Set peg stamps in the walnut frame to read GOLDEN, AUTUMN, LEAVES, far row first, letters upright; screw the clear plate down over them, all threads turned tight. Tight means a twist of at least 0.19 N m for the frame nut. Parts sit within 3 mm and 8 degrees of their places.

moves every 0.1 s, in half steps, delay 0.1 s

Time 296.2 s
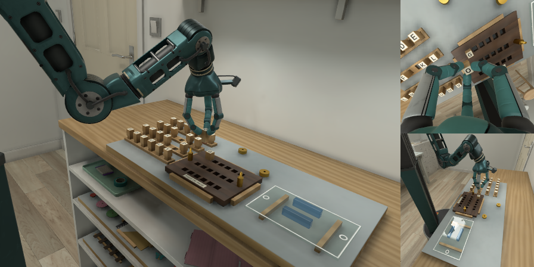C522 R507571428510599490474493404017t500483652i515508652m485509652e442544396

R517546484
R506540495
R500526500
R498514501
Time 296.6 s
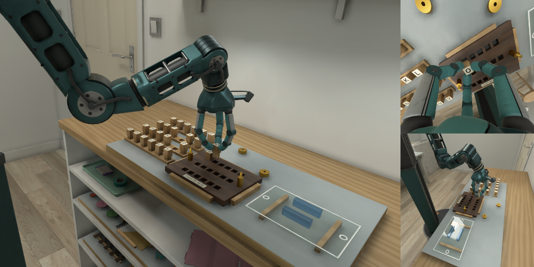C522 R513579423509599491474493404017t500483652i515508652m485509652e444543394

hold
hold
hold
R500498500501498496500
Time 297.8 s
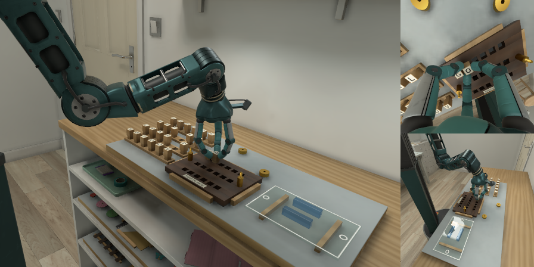C522 R513585423511599492476495403017t500483652i515508652m485509652e441544393

Rt500499500i501500500m499500500
Rt500499500i501501500
Rt500498500i502501500m499501500
Rt500498500i502501500m498501500
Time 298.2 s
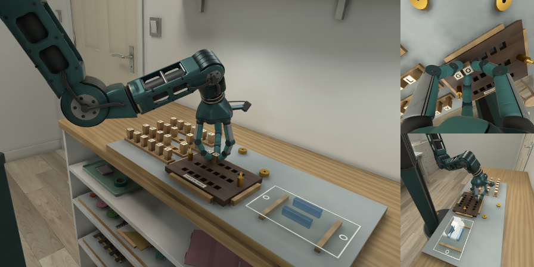C522 R513585423511599492476495403021t500481653i516509652m484510653e441545393

Rt500496500i503502500m496502500
hold
Rm498501500
hold
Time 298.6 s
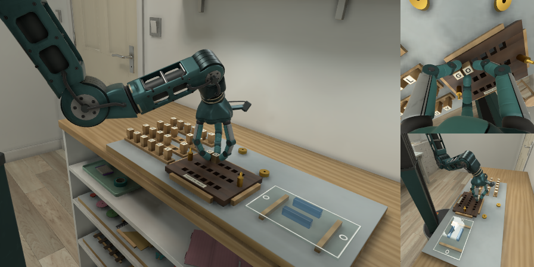C522 R513585423511599492476495403028t500477653i519511652m480512653e441545393

R498498499
R498490499
R499480502i501500500
R497466512
R489460524498502499500t500502500i499499500m502499500
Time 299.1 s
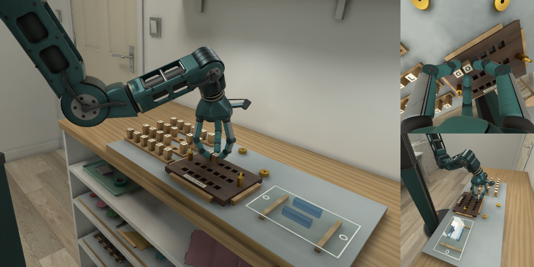C522 R512583423511599492476495403029t500477653i519511652m480512653e441544393

R479464548t500504498i496498498m504497498
R469476570498500499500t500502500i499499500m502499500
R463490583496500499500t500502499i498499499m503498499
R462502587t500505499i495497498m506497498
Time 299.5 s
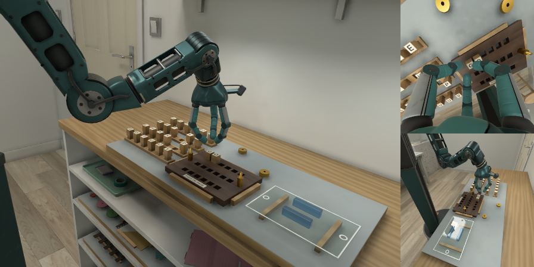C522 R508576433511599491475494403023t500480652i518510651m483510652e441544397

R467512576498502499500t500499501i500500501m499500501
R474520559499502498500t500498501
R483524535
R492524512500500500500
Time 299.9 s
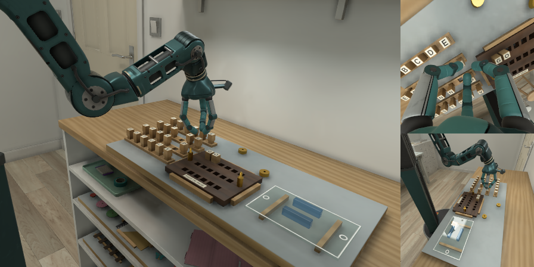C522 R501578449512599488474492404021t500481652i517510652m484509652e438543404

R498514501
R500504500500500500500
hold
hold
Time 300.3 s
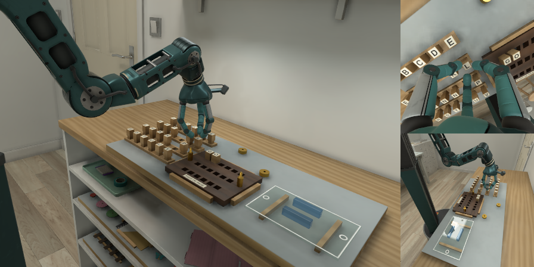C522 R500581450512599488474492404024t500479653i518510652m482510653e437544404

R499510502
R501522502
R500524500
R500516500
R500508500
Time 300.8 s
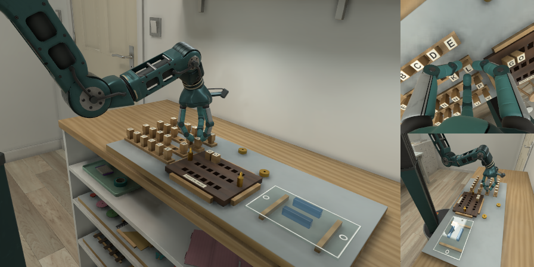C522 R501585451512599488474492404024t500479653i518510652m482510653e437544404

hold
hold
R500500500t500505500i496498500m505497500
hold
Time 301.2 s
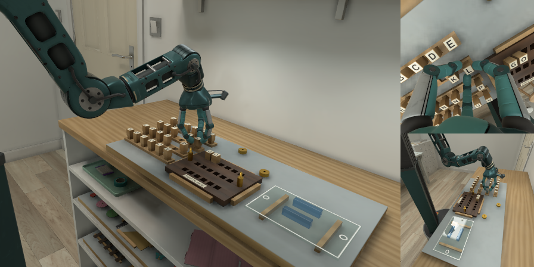C522 R501586451512599488474492404024t500479653i518510652m482510653e436544404

Rt500505500i495497500m505497500
Rt500502499i497498499m504498498
Rt500505497i493496496m508495495
Rt500509495i489494493m512493492
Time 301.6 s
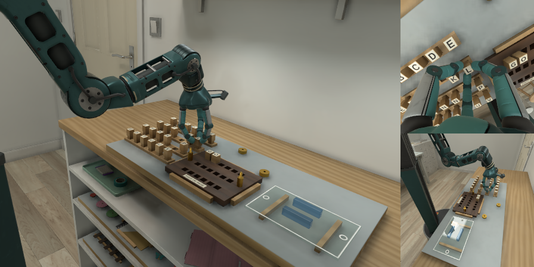C522 R501586451512599488474492404019t500482653i516509653m485509654e437544404

R500494500m512493493
R500480500i491495495m510494494
R501462496t500507497i495497498m506496497
R505444489
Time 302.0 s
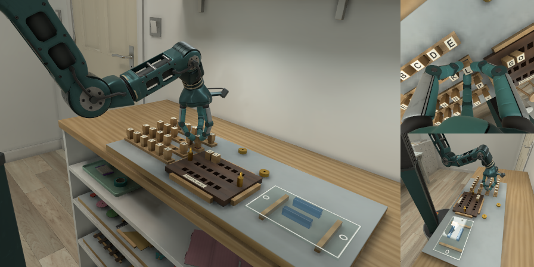C522 R501583451512599488474492404017t500482653i514508651m486508652e437544404

R514438473m507496497
R527446450501500502500i494496497m507495497
R539462426t500508496i493495496m508494496
R546478409501500502500t500508497i494496497m507495496
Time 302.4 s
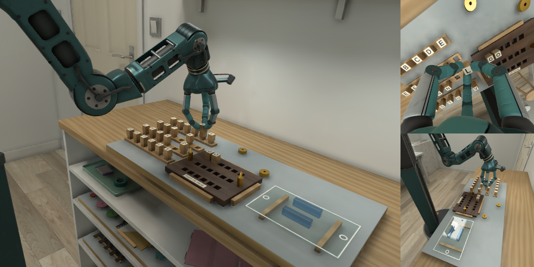C522 R505571443512599489474492404017t500482653i514508652m486508652e441543404

R547496405501500502500t500507497i495496498m507495497
R546510407501500502500m506495497
R536524427501500502500m506495497
R521540456i495496497m506495497
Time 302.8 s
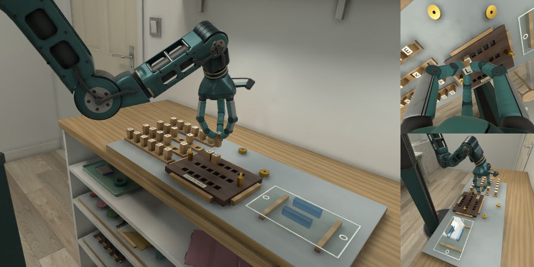C522 R514571423510599491474494404017t500482653i514508652m486508652e446542396

R510546480i495496497m506495497
R504540495i495496497m506494497
R500526500i495496497m506494496
Ri495496497m506494496
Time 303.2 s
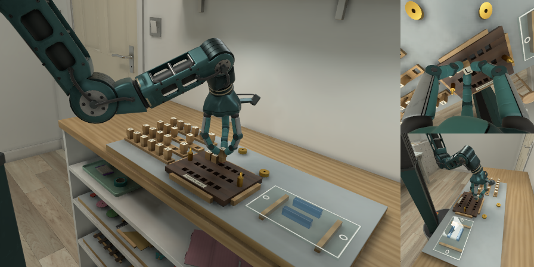C522 R516580419510599491475494404017t500482653i514508652m486508653e446542393

R500502500i496496497m506494496
Ri496496498m506494497
Ri496495498m506494497
R500500500504496501500i496495498m505494497
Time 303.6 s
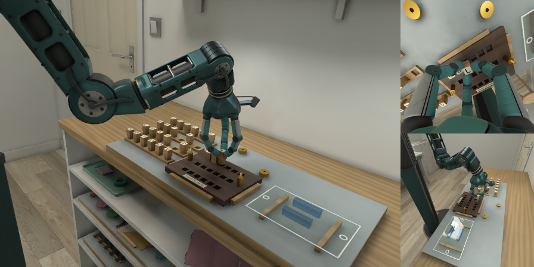C522 R516581419510599491474494404017t500482653i514508652m486508652e445543392

R499502498508486500500i496495498m506494497
R499504498508482500500t500508497i496495498m506494497
R499506498i496495498m506494497
R500510500t500508496i496495497m505494496
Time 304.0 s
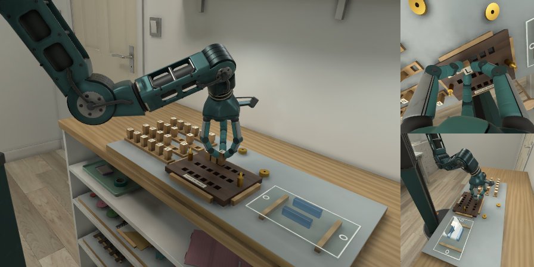C522 R516581419510599496483498401017t500482653i514508652m486508652e446543391

R500516500i496495497m506494496
R499518502i496495497m505494496
R500516500i496495498m505494497
R500510500t500504499i498498499m503497499
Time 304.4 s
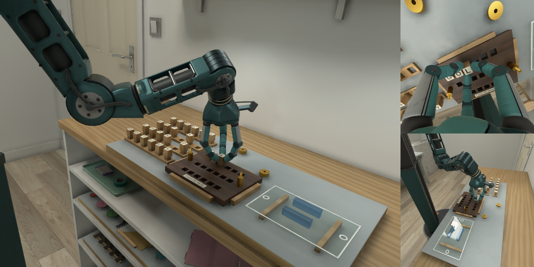C522 R516584419510599496483498401017t500482652i514508652m486508652e445543391

Rt500500501i500500501m500500501
Rt500499500i501500500m499500500
Rt500499499i501501499m499501499
Rt500498499i502501499m498501499
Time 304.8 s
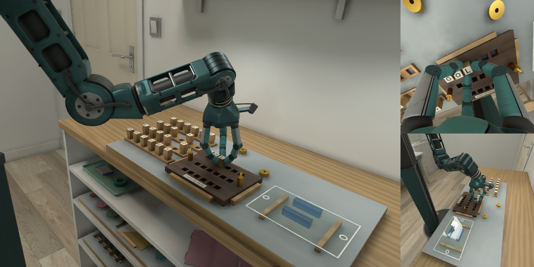C522 R516585419510599496483498401020t500481653i515509652m484509653e445543391

Rt500497500i503502500m497501500
Rt500497500m497502500
Ri503502501
Rm498501500
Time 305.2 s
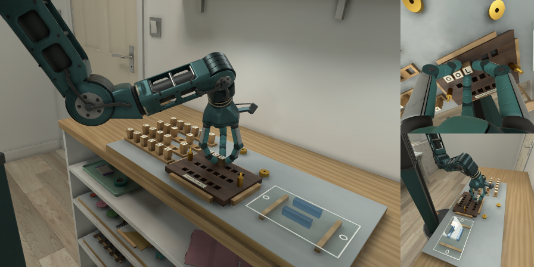C522 R516585419510599496483498401026t500477653i518510652m482511652e445543391

hold
R500494500
R500482500
R497468510t500502499i498499499m502499499
R495458525500502500500t500505498i494496497m506497497
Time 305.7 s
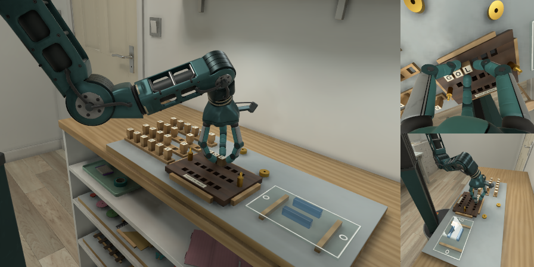C522 R516584419510599496483498401029t500477652i519511652m480511652e445543391

R489460553498504499500t500501500i499499500m501499500
R479472584496504499500t500503499i496498499m504498499
R474488603496504499500t500505498i494496497m506496497
R473496607497504497500t500499501i502501501m499501501
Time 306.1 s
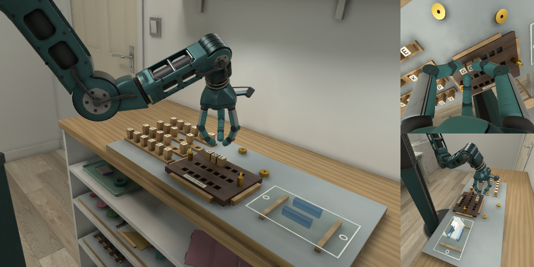C522 R514576430510599495481497402022t500480651i516509651m483510651e446542396

R475498607497506497500t500500501i500500501m500500501
R475500607496506499500t500496502i505503503m495503503
R474506601496504499500
R477514591497504497500
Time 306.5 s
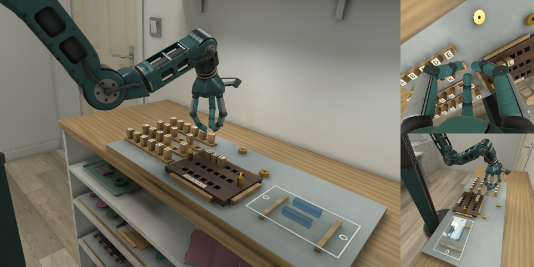C522 R508576453511599491477494403020t500481652i516509652m484509651e445539407

R481522570499504498500
R489526538498504499500
R497520512
R500510500
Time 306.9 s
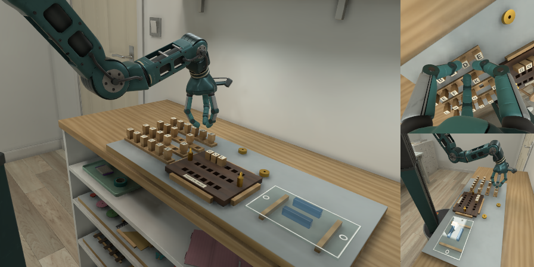C522 R504580467512599488474491404025t500479652i518510653m482510652e444536416

R501502498
hold
hold
R499512502
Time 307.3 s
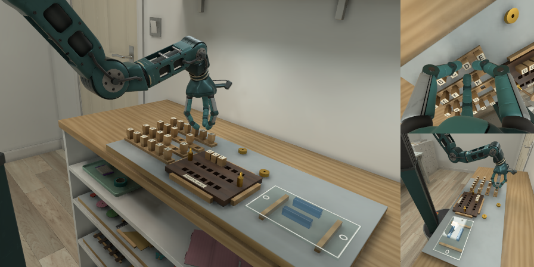C522 R505581468512599488474491404025t500479652i518510653m482510652e444536416

R499524502501500498500
R500524500
R500516500
R500508500
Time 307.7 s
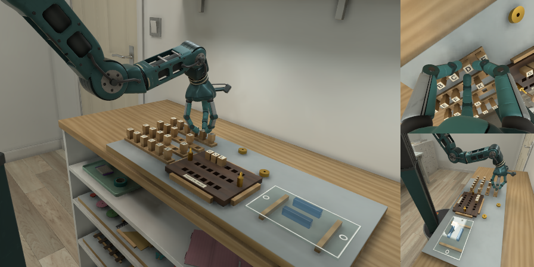C522 R504585468513598488474492404025t500479652i518510653m482510652e443537415

hold
hold
Rt500502500i497499500m502499500
Rt500505500i496497500m504498500
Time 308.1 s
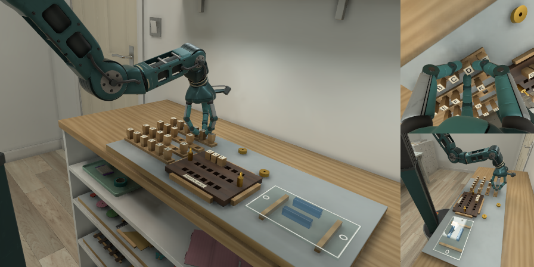C522 R504586468513598488474492404025t500479652i518510653m482510652e443537415

hold
Rt500505500i495497500m504497500
Rt500502499i496498498m504498498
Rt500505497i492495495m508495495
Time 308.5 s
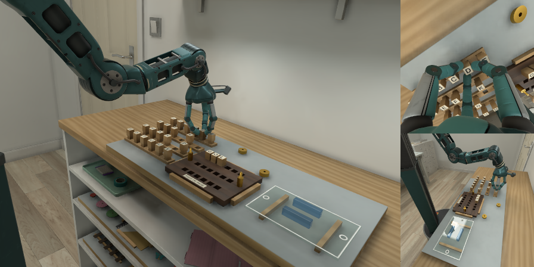C522 R505586468513598488474492404019t500482653i515509653m484509653e443537415

Rt500508495i488493493m512493493
Ri490494494m510494494
R500498500t500509496i493496496
R500488500
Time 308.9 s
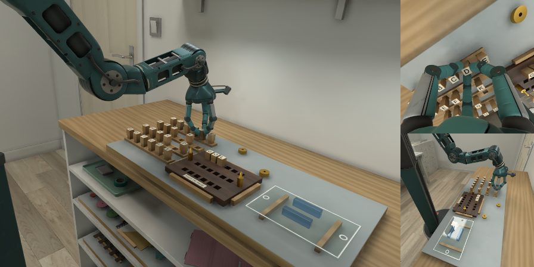C522 R505586468513598488474492404015t500482652i512507651m485508652e443537415

R501474498m510494495
R502454494
R505440485
R511440462499500502500
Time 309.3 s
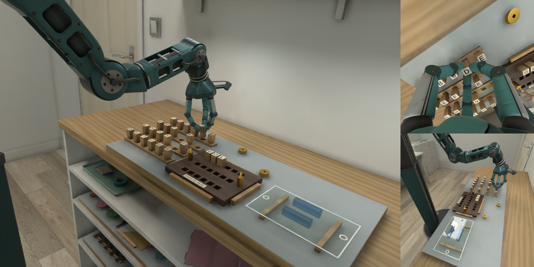C522 R505581467513598488474492404015t500483652i512507651m485508652e444537415

R519452437501500502500i494496497m510493495
R524470418501500502500m509493495
R528484404m509493495
R532494399499500502500m509492495
